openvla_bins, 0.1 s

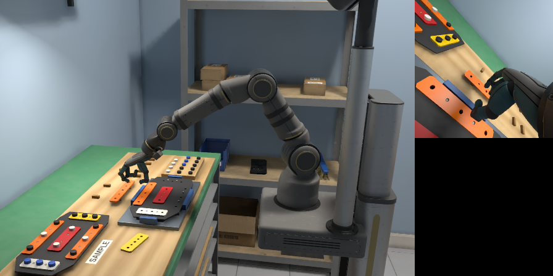R -234 147 1351, -2 96 27, -99 -7 15, 20, tips 14 17 90, 14 62 91, 5 36 60. Base. Camera 608, 1 -96 -30

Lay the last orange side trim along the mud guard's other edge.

119 129 135 129 128 129 62 128 128 128 128 128 128 128 128 128 128 128 128
